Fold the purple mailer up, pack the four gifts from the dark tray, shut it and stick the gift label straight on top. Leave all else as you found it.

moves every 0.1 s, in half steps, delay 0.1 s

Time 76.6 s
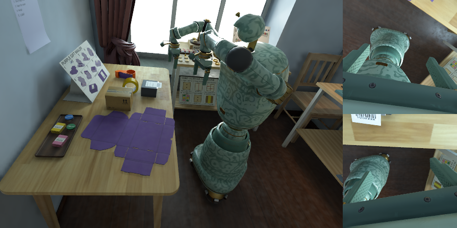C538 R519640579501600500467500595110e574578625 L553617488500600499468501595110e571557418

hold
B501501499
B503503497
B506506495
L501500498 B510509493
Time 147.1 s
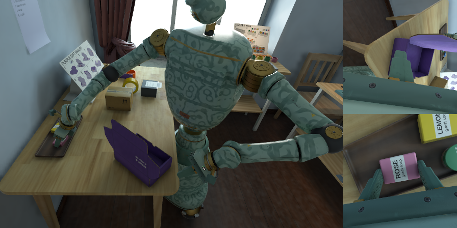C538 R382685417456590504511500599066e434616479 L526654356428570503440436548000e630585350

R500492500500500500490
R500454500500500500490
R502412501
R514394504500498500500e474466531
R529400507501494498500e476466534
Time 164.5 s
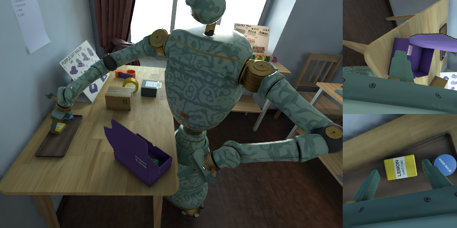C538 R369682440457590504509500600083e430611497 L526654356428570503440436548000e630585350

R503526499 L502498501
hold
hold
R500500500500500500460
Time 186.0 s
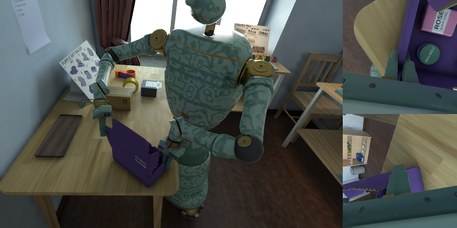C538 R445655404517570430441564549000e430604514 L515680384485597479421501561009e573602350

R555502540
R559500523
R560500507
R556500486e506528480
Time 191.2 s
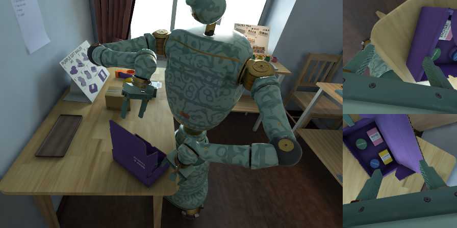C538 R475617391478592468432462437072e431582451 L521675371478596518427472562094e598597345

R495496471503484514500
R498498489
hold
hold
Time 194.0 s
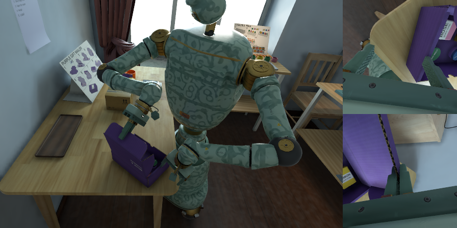C538 R467633377451558435465419454003e436606457 L520675371477596518427471561094e598597345

R479520477472504522500
R479522477473502521500
R477526476474502522500
R477528476474502522500
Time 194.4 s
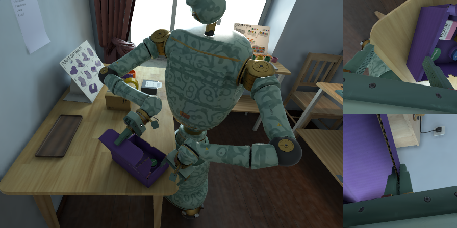C538 R463637372443533425480406473003e438609457 L520675371477596518427471561094e598597345

R480530480477502518500
R486522489486502510500
R494510498499502502500e503500495
R504496512514504490500e494492498
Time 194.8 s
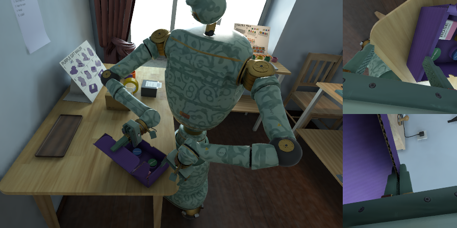C538 R461640369441518421489402486003e440612457 L520675371476596518427470561094e598597345

R510484521524504480500
R514480523529502476500
R516480524529502476500
R518482523527500477500
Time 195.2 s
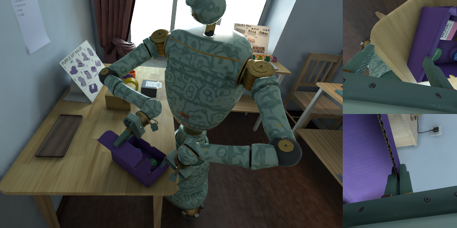C538 R464636374444543429474410466003e438609457 L520676371477596518427471561094e598597345

R518484523526500478500
R520484524527500477500e499490494
R518486523524500477538e498488492
R512492515514498485500
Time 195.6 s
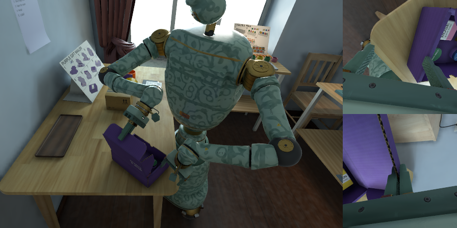C538 R468632379452565440461424449010e438608456 L520676371477596518427471561094e598597345

hold
hold
R503496502500500500510
R514478519504500498500
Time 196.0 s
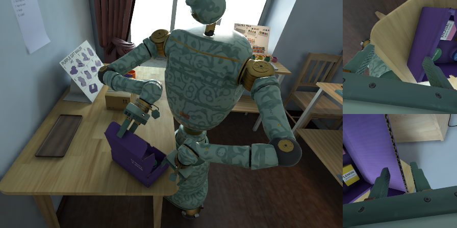C538 R469632380455567441459426447051e437607456 L520676371477596518427471561094e598597345

R525456532509500494510
R524446529516500486500
R516448515524500480512e488432466
R507454485527502479500e493424458
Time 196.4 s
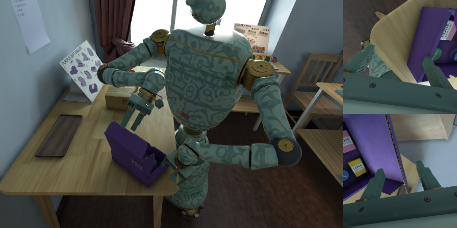C538 R473622385461577449453436439073e436600451 L520676371477596518426471561094e598597345

R500462460527502479508e509444456
R486476447528500478500
R469490447526498478500
R466508460523498479500
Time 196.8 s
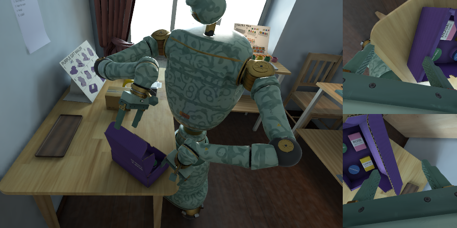C538 R470616375474590466445457428081e439592444 L520676371477596518427471561094e598597345

R476520471521500482500
R488516485513500491500
R496506495
hold
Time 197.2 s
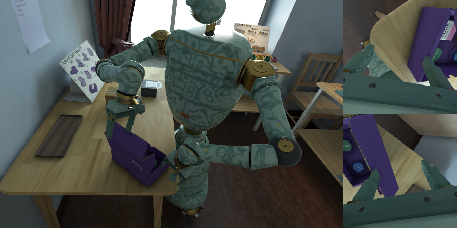C538 R467619371481595476442470424081e441593442 L520676371477596518427471561094e598597345

hold
hold
R499516502502498497500
R501532506506498494500
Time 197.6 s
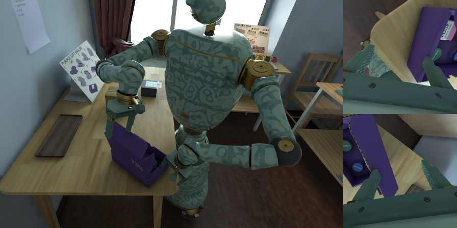C538 R467620371481595476442469424081e441593442 L520676371477596518427471561094e598597345

R504532509509498494500e507522504
R509524513510498492500
R518524523513500491500
R527528536514500490500
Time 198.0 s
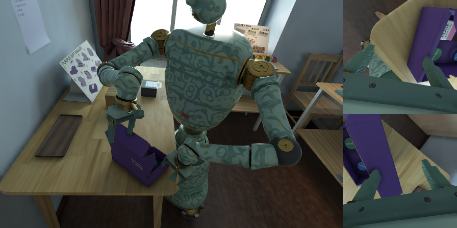C538 R470626375488598484441479422081e441596443 L520676371477596518427471561094e598597345

R533534542515500488500
R533540545515500488500
R535546546514500490500
R533546542513500491500e500530514
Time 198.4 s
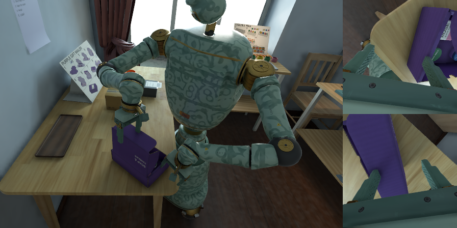C538 R477635385496600494440492420081e440599446 L520676371477596518427471561094e598597345

R519530526e504524509
R506512509
hold
hold
R508518510499500502504
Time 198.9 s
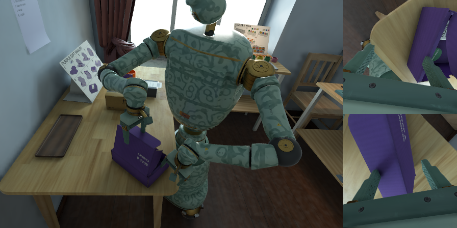C538 R479638388498600497440496420081e440602447 L520676371477596518426471561094e598597345

R517534522496500502500
R523544531490500508500
R521546530484500514487
R520546529480500516500e512552534
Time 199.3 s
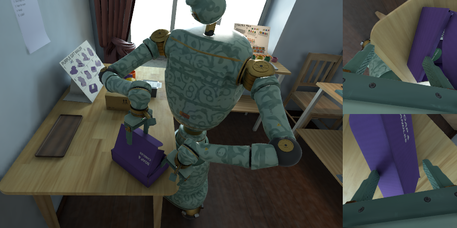C538 R483645393494599492440490420085e441609452 L520676371477596518427471561094e598597345

R519544526478500517481
R517542522478500517500
R513540517478500517495
R507538511478500517500
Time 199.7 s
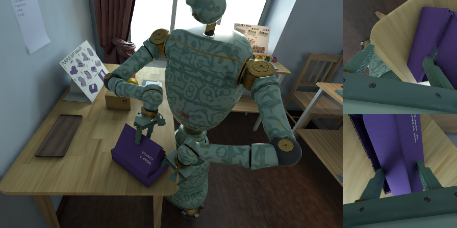C538 R487654398482596476443471423059e444619459 L520676371477596518426471561094e598597345

R506538509481500514500
R505536508486500510500
R504536505490500508506
R501536503
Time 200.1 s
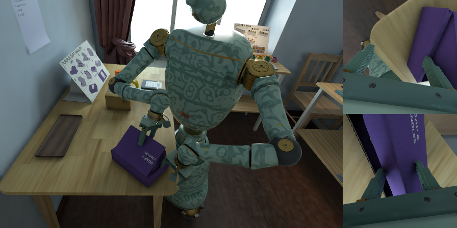C538 R489660400474590465446457428059e446624463 L520676371477596518426471561094e598597345

R498530499
R497520498
hold
hold
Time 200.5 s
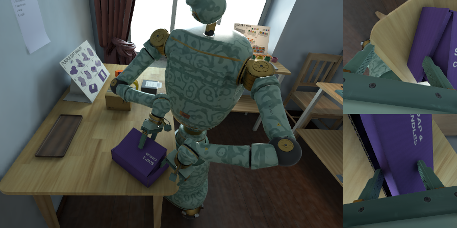C538 R489666401473589463447454429066e448626465 L520676371477596518426471561094e598597345

hold
R503504507509500494500
R509504515516500486503
R515504521522500483500
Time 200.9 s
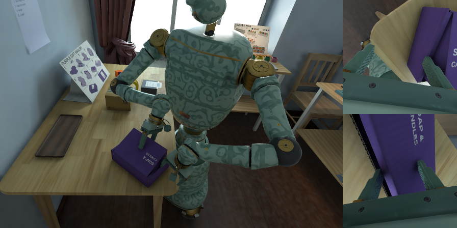C538 R490666402477592468445461426071e447626465 L520676371477596518426471561094e598597345

R517504525525500483500
R518510523523500482500 L504514500
R515516517521500482500
R510520511516500486500
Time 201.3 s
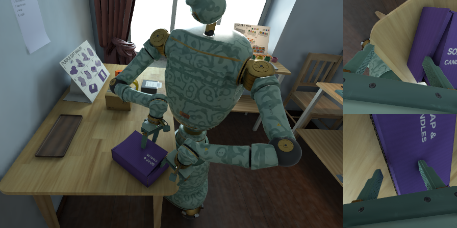C538 R493668407488598484441480421070e447625464 L520676371477596518427471561094e598597345

R505522508510500492500
R504522505
R501520503503500499500
hold
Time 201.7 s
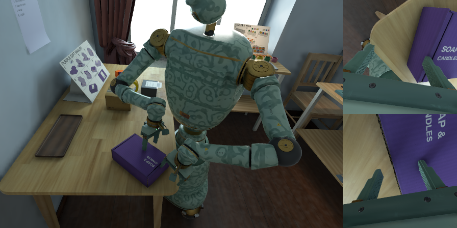C538 R494673408491599488441485421069e448627465 L520676371477596518427471561094e598597345

R500498500 L506508502
R500458500 L514472497
R498416499 L528432494
R500400500 L553422484493500496500
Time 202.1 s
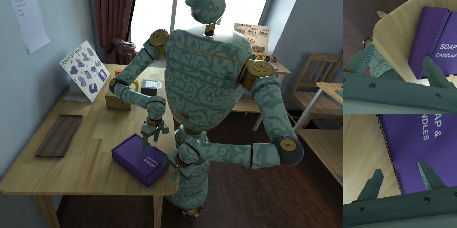C538 R494664408492599488441486421069e445622461 L523669370479596517426473561093e601593344

R502410501e473438457 L580440477492498495500
R503444499 L595452473493498496500
L599456470493500496500
R500496500 L599458470493500496500
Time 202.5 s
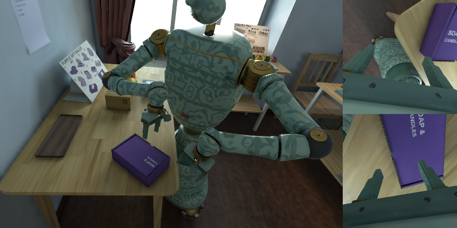C538 R494652408491599489441486421069e442613455 L542657364481597512425477562093e621584346

L599460470493498496500
L600460469493498496500
L599460470493498496500
L596460471493498496500
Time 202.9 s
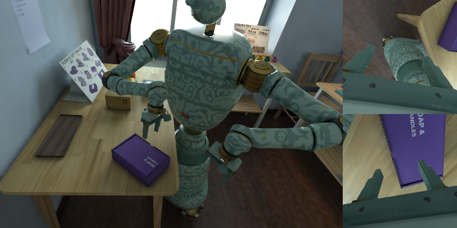C538 R494652408491599489441486421069e441613455 L563649358482598507424481562093e643577357

L587464475493498496500
L555478485
hold
hold
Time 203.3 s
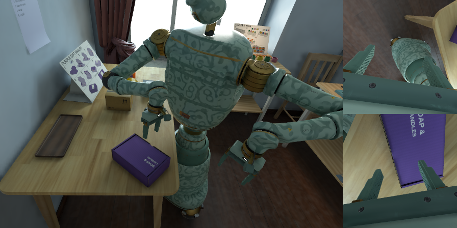C538 R494652408491599489441486421069e441613455 L575644355483598504423484562093e653575366

hold
hold
B499503497
B496507492
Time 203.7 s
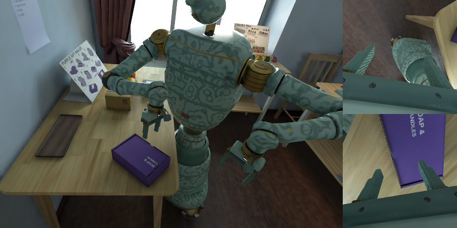C538 R494652408491599489441486421069e442613456 L575644355484599504423485562093e653575366

B493512486
B491517481
B489521475
B486525470
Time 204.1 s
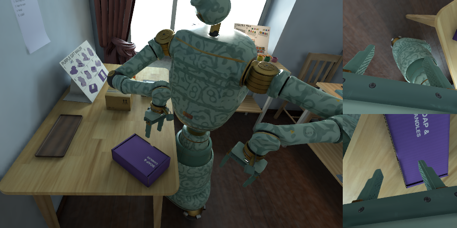C538 R499652410491599489436486424069e449613461 L576644353484599505427485566093e655575359

B484530465
B483534462
B481536459
B480538456
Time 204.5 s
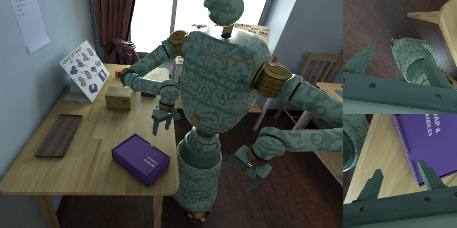C538 R508652414490599490428486432069e464613470 L579644348485599507434485574093e658575346

B480540453
B479542452
B478542453
B479541453
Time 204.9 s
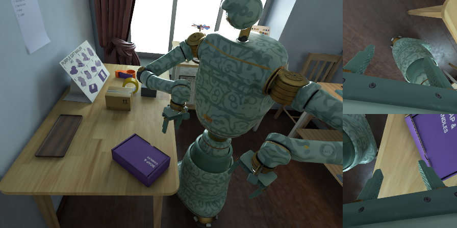C538 R521652418488599492419486443069e485613479 L581644343486599509446485582093e659575330

B480540454
B480539455
B481537458
B482534462
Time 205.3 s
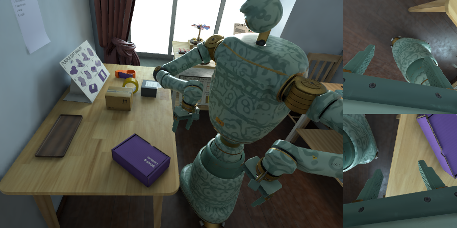C538 R533652420487599494412486454069e506613485 L582644337487599511457484589093e658575313

B484530466
B486526470
B489522474
B491517480
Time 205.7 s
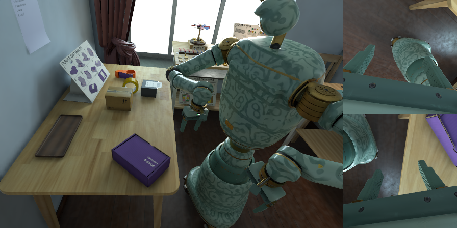C538 R541652420487599495409486462069e520613488 L583644333488599512466484593093e656575302

B493512486
B496508491
hold
hold
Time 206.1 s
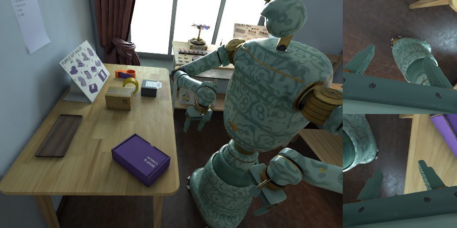C538 R544652419486599495407486465069e525613488 L583644331489599513468484594093e655575299

hold
hold
hold
hold
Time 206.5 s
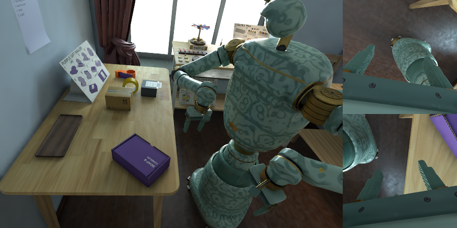C538 R544652419487599495407486465069e525613488 L583644331489599512468484594093e655575299

hold
R481500542498504511500
R459502580496508521500
R440504592496508526500e520504607
R426502583496508526500e530506602
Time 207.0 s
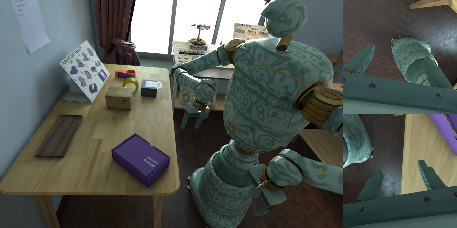C538 R538652430477597494408476469069e527613503 L583644332489599513468484594093e655575299

R420502575497510524500e533498597
R416502573498508522470
R419502576499506521500
R425502581497506519500
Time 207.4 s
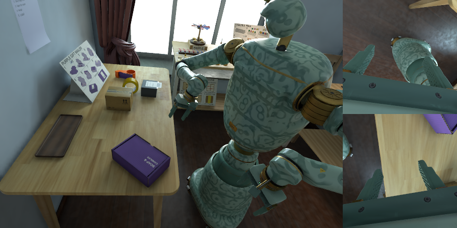C538 R522653444462592493411462474068e532612519 L583644331489599513468484594093e655575299

R434500586497506517500
R441498590498506515500
R451500597498506515500
R460500600498504515500
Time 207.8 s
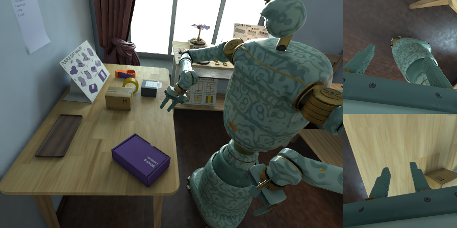C538 R506653465450586493416450480039e543600543 L583644332489599513468484594093e655575299

R471500602498504515500
R481498604499504513500
R492500606499504513500
R502500605497504512500
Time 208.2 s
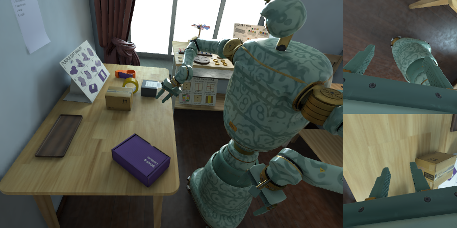C538 R500653487441581494421441483039e556582557 L583644332489599513468484594093e655575299

R513500603497506512500
R523500602498506515500
R535502598497506517500
R544502594498506518500
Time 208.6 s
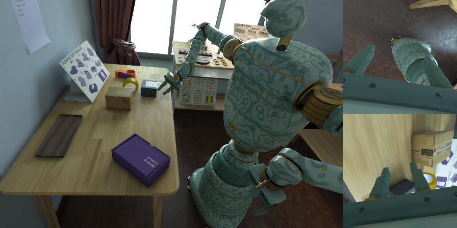C538 R504654510433574495427432488039e566563561 L583644332489599513468484594093e655575299

R550502593498508522500e539460506
R548502592495510527500e538480507
R527502595495510530500
R505504600496510528500
